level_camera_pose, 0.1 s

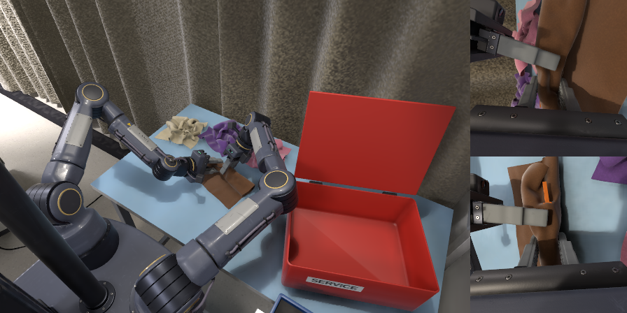R -31 833 740, -48 86 -15, 61 46 65, 29. L -66 831 759, 71 50 50, -35 86 -36, 31. Base. Camera 868, 0 72 70, 100 0 0
R492708435452586485561546565029 L483708440571550550465586464031 B500500500

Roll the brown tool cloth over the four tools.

R492709435452586485561545565028 L482706439572549550466587464044
